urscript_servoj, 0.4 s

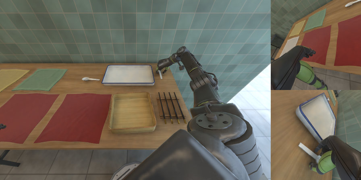R joints 48 60 -19 42 90 -78 -97, 514 -606 15, 27 -19 -94, 57 82 0, 21, tips 15 21 124, 15 72 125, 6 44 74, -10 40 66, -21 39 60. L joints 42 51 -20 124 51 -101 39, 459 278 129, 0 0 -100, -100 0 0, 96, tips 15 12 123, 21 -106 124, 4 -106 125, -13 -107 122, -28 -104 102. Torso joints 348. Base. Head -36 46. Camera 87 -48 498, 57 -41 -72, -58 -81 0
servoj([0.8333, 1.0471, -0.3238, 0.7319, 1.5621, -1.3557, -1.6859]) # right
rq_move(198) # right
set_thumb([0.015, 0.021, 0.124]) # right
set_index([0.015, 0.072, 0.125]) # right
set_middle([0.006, 0.044, 0.074]) # right
set_ring([-0.010, 0.040, 0.066]) # right
set_little([-0.021, 0.039, 0.060]) # right
servoj([0.7372, 0.8929, -0.3527, 2.1567, 0.8851, -1.7671, 0.6735]) # left
rq_move(0) # left
set_thumb([0.015, 0.012, 0.123]) # left
set_index([0.021, -0.106, 0.124]) # left
set_middle([0.004, -0.106, 0.125]) # left
set_ring([-0.013, -0.107, 0.122]) # left
set_little([-0.028, -0.104, 0.102]) # left
set_torso([0.348])
set_base([0.000, 0.000, 0.0000])
set_head([-0.6204, 0.7986])

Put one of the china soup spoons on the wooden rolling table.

servoj([0.8357, 1.0485, -0.3236, 0.7325, 1.5618, -1.3579, -1.6853]) # right
rq_move(216) # right
set_thumb([0.015, 0.026, 0.124]) # right
set_index([0.015, 0.068, 0.125]) # right
set_ring([-0.010, 0.040, 0.067]) # right
servoj([0.7370, 0.8933, -0.3520, 2.1581, 0.8857, -1.7676, 0.6741]) # left
set_base([0.000, 0.000, -0.0001])
set_head([-0.6190, 0.7986])
